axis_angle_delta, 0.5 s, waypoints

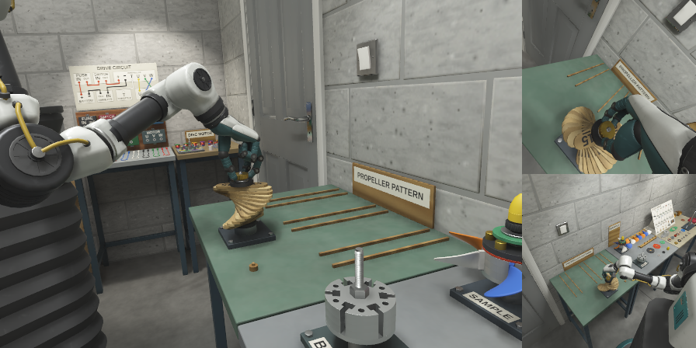R 399 -336 151, -1 1 -100, 96 -27 -1, 23, tips 9 27 123, 25 64 125, 3 66 125, -10 42 56, -22 42 51. Base. Camera -148 -867 322, 74 63 -22, 64 -77 -7

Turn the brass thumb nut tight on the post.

position: 0.0 -0.2 0.0; rotation: -0.01 0.00 -1.00 20.7; gripper: 0.8; thumb: 1.6 3.9 -1.8; index: -0.6 -2.5 -1.1; middle: 0.3 -2.1 -1.0; ring: 0.0 0.1 0.0; little: 0.0 0.0 0.0
base: 0.0 0.0 0.0
